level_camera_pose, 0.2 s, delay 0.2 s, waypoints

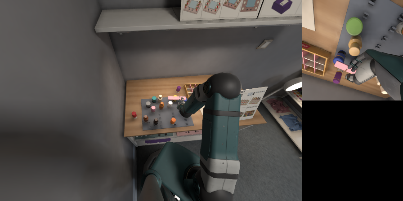R 263 744 472, 20 14 97, -20 97 -10, 15, tips 15 32 124, 24 62 125, 6 62 125. Base. Head 35 58. Camera 850, 0 85 53, 100 0 0
R566686368520514597480597490015t500500500i500500500m500500500 B500500500 E500500

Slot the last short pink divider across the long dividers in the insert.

R566693368520514597480597490014
